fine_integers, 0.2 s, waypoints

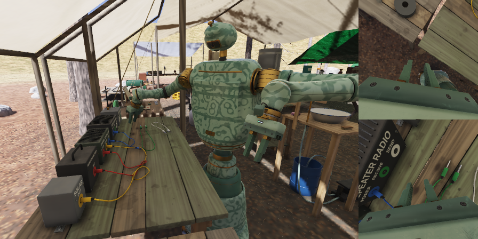R 300 -551 86, 6 -38 -92, -99 -14 -1, 30. L 396 325 176, 39 -10 -92, -25 -97 0, 31. Base. Camera 918 512 447, -69 -67 -29, -70 72 -1
30019,-55139,8638,21547,-18798,4418,3050,39561,32519,17648,30013,-3810,6234,3050,0,0,0

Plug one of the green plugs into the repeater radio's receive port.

22856,-57294,7453,15863,-23078,3187,3050,39617,32539,17661,30017,-3808,6235,3050,12,-8,6
